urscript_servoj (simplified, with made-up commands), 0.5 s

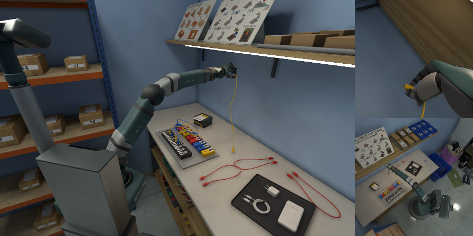R joints 37 35 55 2 -14, 709 -488 485, 53 -59 -61, 62 -23 75, 1, tips 16 35 124, 16 59 125, 7 45 63. Torso joints 603. Base. Camera -438 -438 742, 86 25 -45, 26 -96 -3
servoj([0.6527, 0.6095, 0.9624, 0.0308, -0.2449])
rq_move(252)
set_thumb([0.016, 0.035, 0.124])
set_index([0.016, 0.059, 0.125])
set_middle([0.007, 0.045, 0.063])
set_torso([0.603])
set_base([0.000, 0.000, 0.0000])

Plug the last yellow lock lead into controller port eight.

servoj([0.6282, 0.6698, 0.8714, 0.0570, -0.2916])
rq_move(255)
set_thumb([0.018, 0.048, 0.119])
set_index([0.018, 0.046, 0.120])
